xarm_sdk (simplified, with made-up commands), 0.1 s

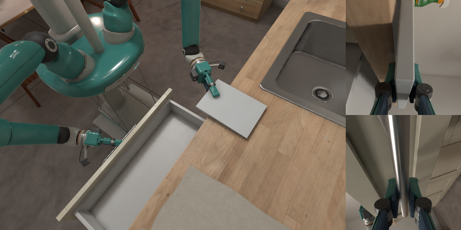R 431 -276 794, 81 50 -29, -34 0 -94, 11. L 654 55 923, 82 -57 -5, 5 0 100, 11. Camera 782 -311 1481, -33 34 -88, 81 59 -7
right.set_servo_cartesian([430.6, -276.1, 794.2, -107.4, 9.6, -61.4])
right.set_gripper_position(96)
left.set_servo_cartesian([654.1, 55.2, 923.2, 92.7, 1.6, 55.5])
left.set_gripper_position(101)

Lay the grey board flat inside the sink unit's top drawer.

right.set_servo_cartesian([394.4, -276.9, 795.0, -107.6, 9.7, -61.4])
right.set_gripper_position(3)
left.set_servo_cartesian([653.3, 54.8, 924.8, 92.6, 1.6, 55.5])
left.set_gripper_position(1)
